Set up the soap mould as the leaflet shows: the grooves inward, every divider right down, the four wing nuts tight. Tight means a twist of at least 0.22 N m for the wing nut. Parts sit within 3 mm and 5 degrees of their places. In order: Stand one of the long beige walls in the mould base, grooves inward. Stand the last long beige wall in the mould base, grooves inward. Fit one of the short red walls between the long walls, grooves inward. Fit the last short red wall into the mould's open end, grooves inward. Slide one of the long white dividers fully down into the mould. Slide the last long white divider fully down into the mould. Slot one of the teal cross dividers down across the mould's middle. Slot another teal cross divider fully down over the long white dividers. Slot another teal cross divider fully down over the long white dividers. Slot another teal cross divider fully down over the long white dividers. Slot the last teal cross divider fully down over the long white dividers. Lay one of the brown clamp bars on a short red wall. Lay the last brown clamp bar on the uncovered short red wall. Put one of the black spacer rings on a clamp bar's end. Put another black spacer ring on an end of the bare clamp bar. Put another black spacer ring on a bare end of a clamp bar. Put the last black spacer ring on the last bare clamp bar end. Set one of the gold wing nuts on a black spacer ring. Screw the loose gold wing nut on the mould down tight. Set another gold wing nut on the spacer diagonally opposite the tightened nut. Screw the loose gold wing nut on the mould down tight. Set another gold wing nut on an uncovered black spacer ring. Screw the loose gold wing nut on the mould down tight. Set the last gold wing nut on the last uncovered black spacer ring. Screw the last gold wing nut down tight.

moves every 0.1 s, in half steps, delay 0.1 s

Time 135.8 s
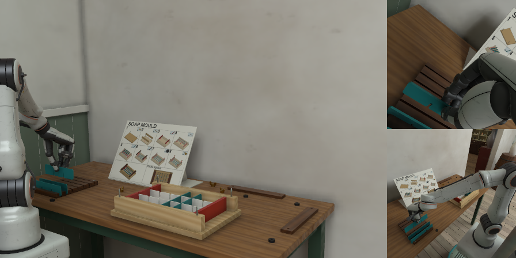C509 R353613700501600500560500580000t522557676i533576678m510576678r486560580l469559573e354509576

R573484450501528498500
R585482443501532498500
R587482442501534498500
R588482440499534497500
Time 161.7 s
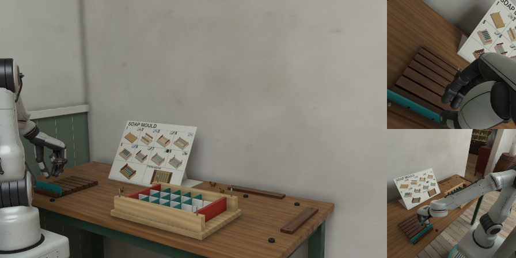C509 R346615685502600499563499577012t521550677i534583678m509583677r486557593l470556584e357509566

R479522510502490504500
R493516503
R497506501
hold
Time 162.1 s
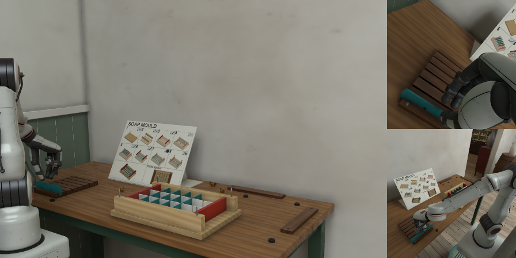C509 R341619688501600500558499582012t521550677i534583678m509583677r486557593l470556584e356509570

hold
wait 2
R504498498
hold
hold
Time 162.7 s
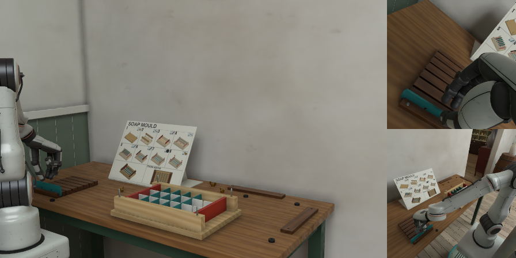C509 R341619688501600500558499582012t521550677i534583678m509583677r486557593l470556584e356509569

R501502498
R501510498
R501520498
R503526499
